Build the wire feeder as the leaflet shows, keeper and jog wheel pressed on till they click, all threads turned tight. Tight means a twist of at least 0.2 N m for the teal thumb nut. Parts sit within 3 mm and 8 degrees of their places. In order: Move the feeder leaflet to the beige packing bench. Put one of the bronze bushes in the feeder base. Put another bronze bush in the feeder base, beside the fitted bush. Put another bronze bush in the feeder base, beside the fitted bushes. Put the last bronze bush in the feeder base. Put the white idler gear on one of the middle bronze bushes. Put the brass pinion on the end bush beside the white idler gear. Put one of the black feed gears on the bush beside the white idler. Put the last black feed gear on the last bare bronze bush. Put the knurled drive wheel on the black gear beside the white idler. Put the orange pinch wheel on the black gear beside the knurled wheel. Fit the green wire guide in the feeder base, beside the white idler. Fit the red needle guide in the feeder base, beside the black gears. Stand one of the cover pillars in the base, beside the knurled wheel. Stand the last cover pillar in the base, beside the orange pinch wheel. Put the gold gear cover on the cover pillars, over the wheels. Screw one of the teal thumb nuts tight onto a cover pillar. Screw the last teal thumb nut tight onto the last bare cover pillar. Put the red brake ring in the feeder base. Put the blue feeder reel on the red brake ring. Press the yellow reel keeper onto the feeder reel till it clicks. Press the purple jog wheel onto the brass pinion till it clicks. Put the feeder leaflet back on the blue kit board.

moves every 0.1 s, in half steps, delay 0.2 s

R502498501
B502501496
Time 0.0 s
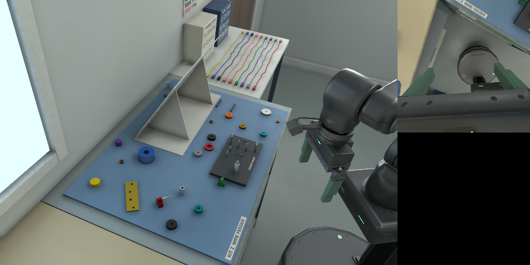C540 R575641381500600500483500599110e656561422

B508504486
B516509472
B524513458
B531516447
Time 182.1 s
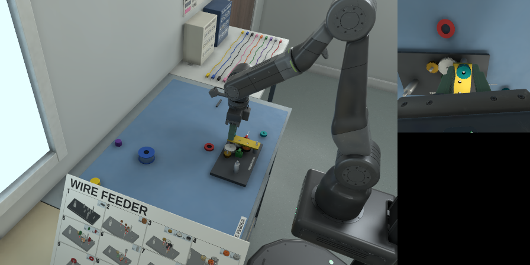C540 R542694478500600499518501598031e591566440

R503498499502386501500
R503500499500386500500
R503500499500386500500
R500500500502388501500
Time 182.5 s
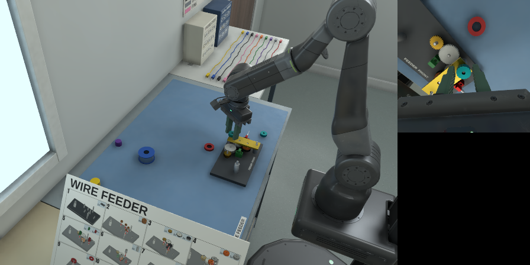C540 R542694478500600500438500578031e591566440

R500498500502388501500
R501498498500386500500
R501498498500390500488
R501500498502410501500
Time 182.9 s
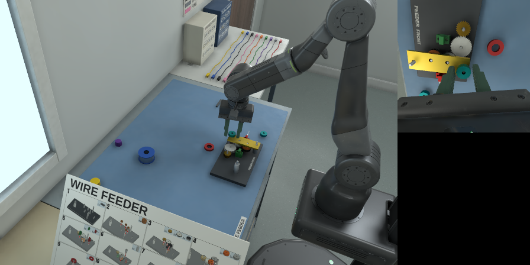C540 R542694478500600500400500495031e591566440

R503500499502436501500
R503500499500466500500
R500498500
hold
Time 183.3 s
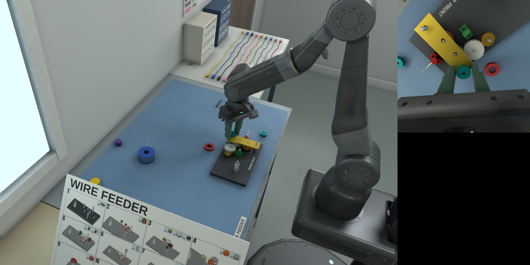C540 R542694478500600500418500442024e591566439

hold
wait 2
R500498500499522502500
R500498500499550502500
R500498500500580500500
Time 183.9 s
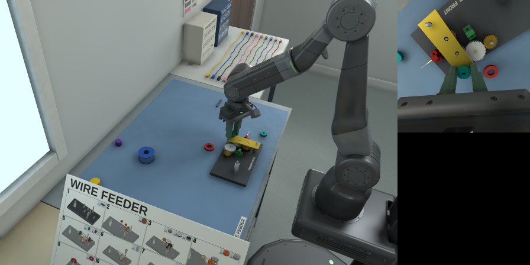C540 R542694478500600500421500438024e591566440

R500498500500602500500
R500498500500612500500
R502498501498614499500
R502498501498612499500
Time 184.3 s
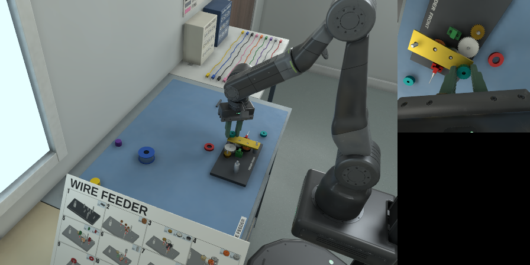C540 R542694478500600500401500488024e591566440

R502498501500612500500
R503498499500614500500
R503498499500614500500
R503498499498614499500
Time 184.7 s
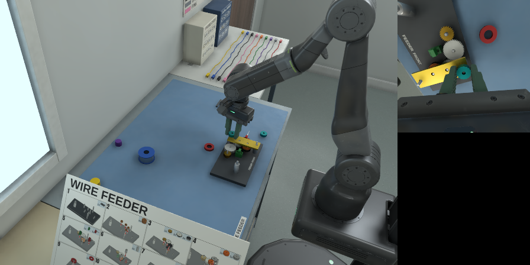C540 R542694478500600499425500567024e591566440

R503498499498614499500
R503500499498614499500
R503500499498612499500
R503500499498612499500
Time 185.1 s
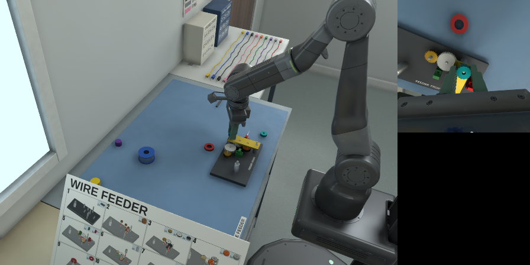C540 R542694478500600500512500599024e591566440

R501500498498614499500
R501500498498614499500
R501500498499614502500
R501500498499614502500
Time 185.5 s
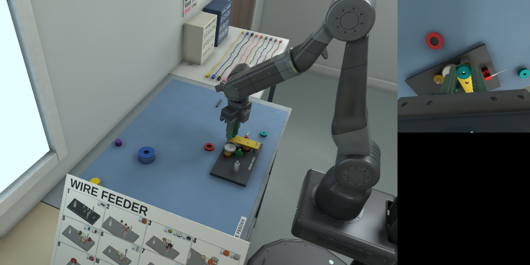C540 R542694478500600500576500566024e591566440

R501500498498614499500
R501500498498614499500
R501500498499614502500
R501500498500612500500
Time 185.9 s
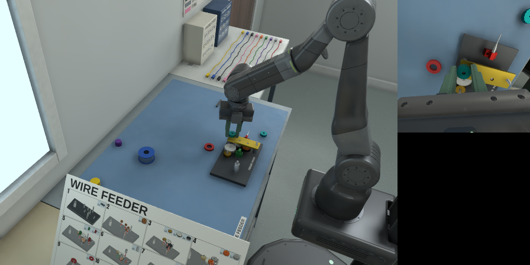C540 R542694478500600500599500486024e591566440

R501500498500612500500
R501500498500614500500
R501500498500610500510
R501500498500590500508
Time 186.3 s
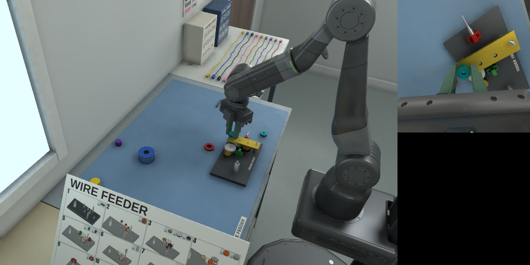C540 R542694478500600500556500417024e591566440

R500500500499560502500
R500500500499512502500
R500500500500464500500
R501498498500424500500
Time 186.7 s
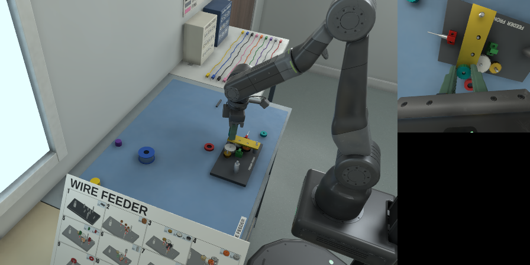C540 R542694478500600500493500400024e591566440

R501498498500398500500
R503498499500388500500
R502500501500386500500
R502500501502386501500
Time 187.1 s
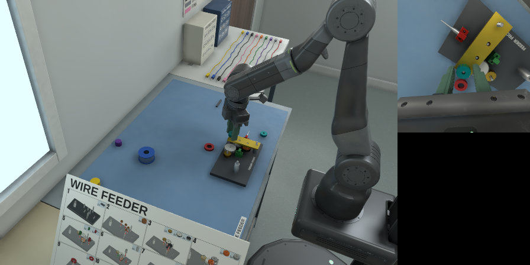C540 R542694478500600500540500409032e591566440

R501500498502386501500
R501498498500386500500
R501498498500386500500
R503498499500386500500
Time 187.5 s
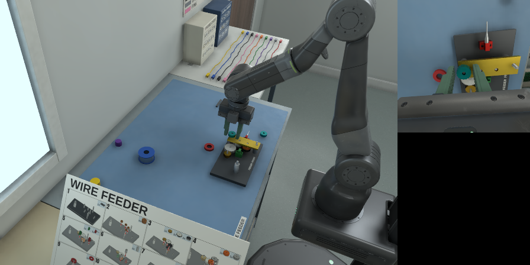C540 R542694478500600500595500470032e591566440

R503500499500386500500
R500500500502388501500
R500500500502388501500
R501498498500386500500
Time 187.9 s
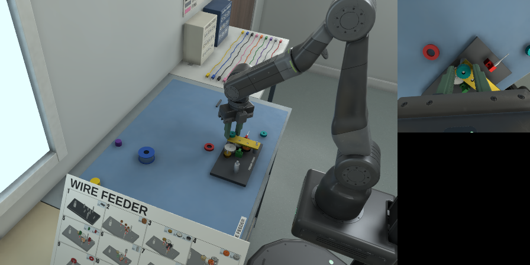C540 R542694478500600499585501552032e591566440

R501498498500386500500
R503498499502386501500
R503500499502386501500
R501500498500386500500
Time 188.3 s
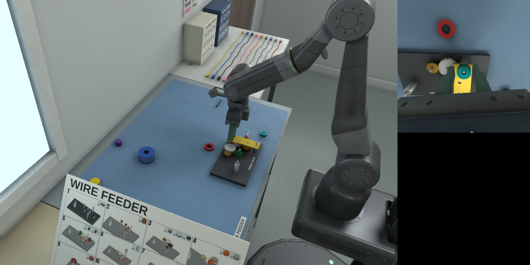C540 R542694478500600499507501600032e591566440

R500500500500386500500
R502498501502386501500
R503498499502388501500
R501498498500388500500
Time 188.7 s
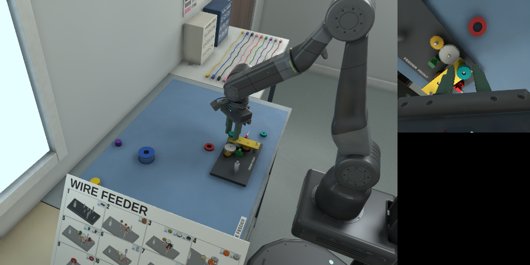C540 R542694478500600499437501578032e590566440

R500500500500386500500
R500500500502386501500
R503498499502390501488
R503498499500410500500
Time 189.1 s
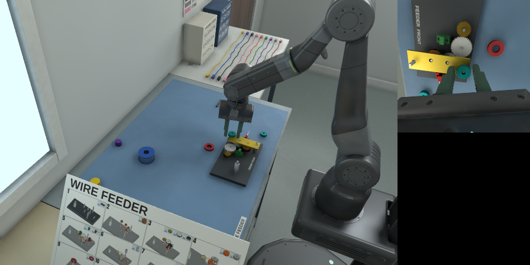C540 R542694478500600499400500504032e590566440

R501500498500436500500
R501500498499466502500
hold
hold
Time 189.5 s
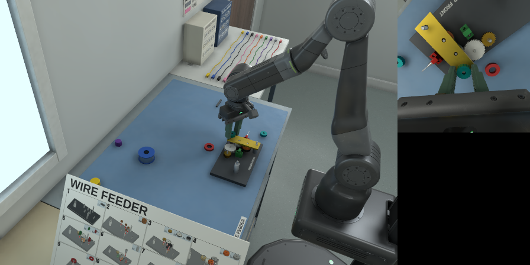C540 R542694478500600500419500441025e590566440

R501500498500500500495
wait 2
R501500498500524500500
R503500499500550500500
R503500499500580500500
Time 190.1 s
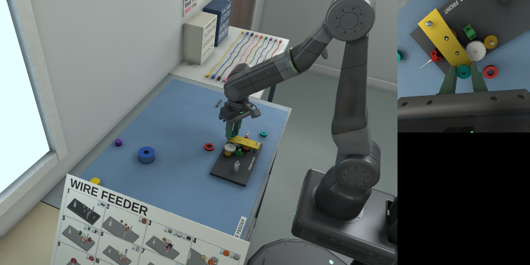C540 R542694478500600499421499439025e591566440

R501500498500602500500
R501500498498612499500
R501500498498614499500
R501500498498614499500
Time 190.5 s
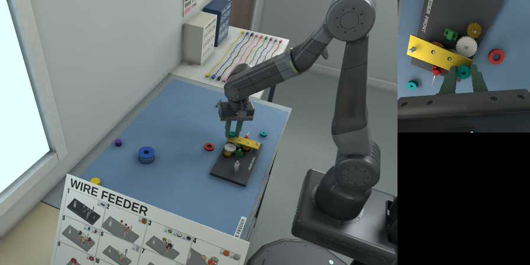C540 R542694478500600500400500498025e591566440

R501500498500612500500
R501500498498614499500
R501500498498614499500
R501500498498614499500
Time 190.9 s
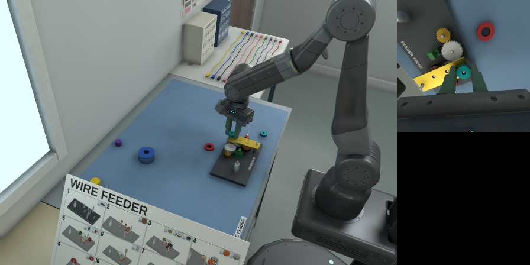C540 R542694478499600500432500574025e591566440

R501500498498614499500
R501500498498614499500
R501500498498614499500
R500500500498614499500
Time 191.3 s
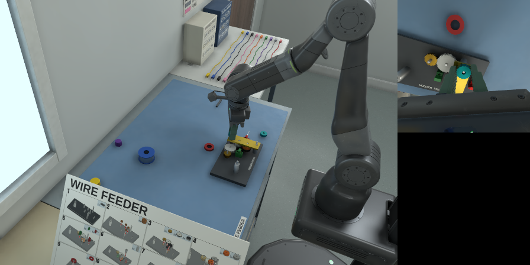C540 R542694478500600500511500599025e591566440

R500500500500614500500
R500500500499614502500
R500500500499614502500
R500500500500614500500
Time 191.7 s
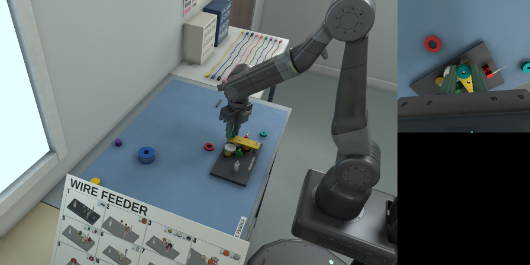C540 R542694478500600500582500557025e590566440

R500500500500614500500
R500500500500614500500
R500500500500614500500
R500500500499614502500
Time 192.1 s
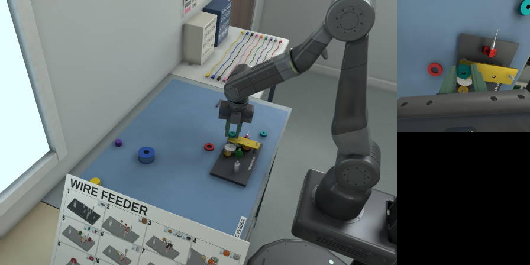C540 R542694478500600500597500475025e590566440

R503500499499614502500
R503500499500614500500
R503500499498610499510
R503500499498590499507
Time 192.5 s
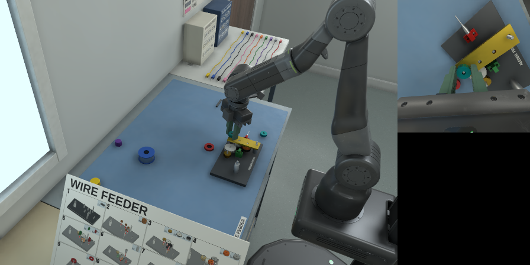C540 R542694478499600500545500411025e591566440

R501500498500560500500
R501500498500510500500
R502498501500464500500
R502498501500424500500
